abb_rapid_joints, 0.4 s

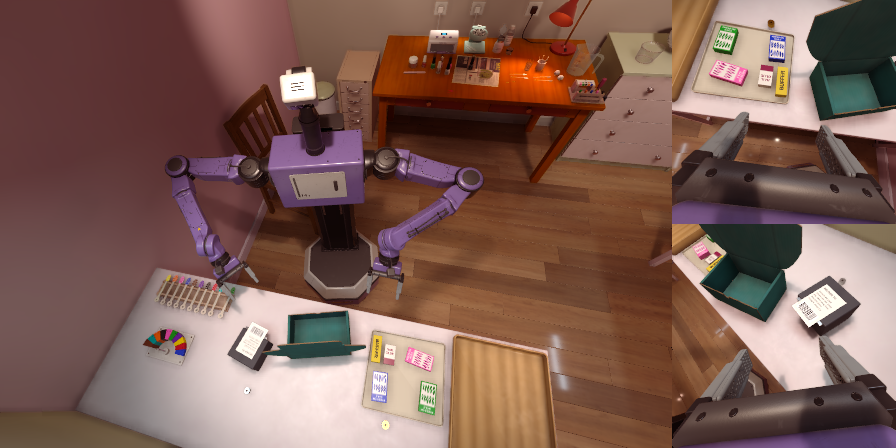R joints 71 102 95 131 84 42 -27, 444 -306 970, 51 43 -74, 64 -77 0, 94. L joints 70 77 97 137 28 70 36, 473 214 961, 60 -16 -79, -26 -97 0, 94. Torso joints 776. Base. Camera 828 148 2028, -52 -8 -85, 0 100 -10
T_ROB_R: MoveAbsJ [70.7,101.7,94.9,131.3,84.0,41.6,-26.9], vmax, fine, tool0;
T_ROB_R: g_MoveTo 94.0;
T_ROB_L: MoveAbsJ [70.1,77.0,96.7,137.1,27.8,70.2,35.9], vmax, fine, tool0;
T_ROB_L: g_MoveTo 94.0;
Set_torso [776.2];
Set_base [0.0,0.0,0.0];

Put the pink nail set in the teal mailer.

T_ROB_R: MoveAbsJ [70.7,102.0,94.8,131.2,84.5,41.6,-27.5], vmax, fine, tool0;
T_ROB_L: MoveAbsJ [70.3,76.7,96.8,137.0,27.8,70.5,35.9], vmax, fine, tool0;
Set_base [0.9,0.0,1.1];
